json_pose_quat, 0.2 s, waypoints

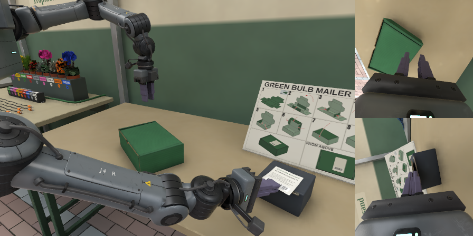R 728 -442 91, 97 11 -21, -21 -2 -98, 0. L 519 88 205, 0 0 -100, 83 55 0, 26. Base. Camera 374 -795 458, 28 89 -37, 95 -31 -3
{"right": {"position": [0.728, -0.442, 0.091], "rotation": [0.470, -0.578, 0.519, -0.418], "gripper": 0.000}, "left": {"position": [0.519, 0.088, 0.205], "rotation": [0.000, 0.474, 0.881, 0.001], "gripper": 0.026}, "base": [0.000, 0.000, 0.000]}

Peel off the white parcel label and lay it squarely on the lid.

{"right": {"position": [0.718, -0.448, 0.113], "rotation": [0.469, -0.579, 0.521, -0.417]}, "left": {"position": [0.520, 0.088, 0.205], "rotation": [0.000, 0.473, 0.881, 0.001]}}
